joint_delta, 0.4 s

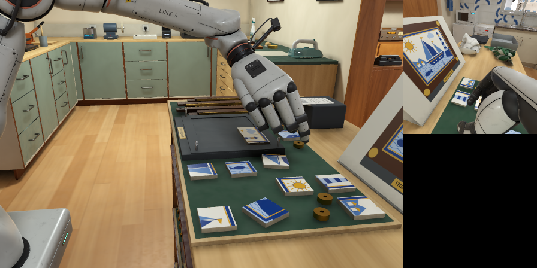R joints -23 19 87 -75 87 112, 719 80 100, 50 -3 -87, 0 -100 4, 23, tips 21 35 177, 21 98 178, 9 62 105, -14 57 94, -30 56 84. Torso joints 330. Base. Camera 421 -563 346, 12 93 -36, 99 -13 1

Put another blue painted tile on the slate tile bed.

R600495529553376506499t500500500i500499500m500500500l500500500 B500500500
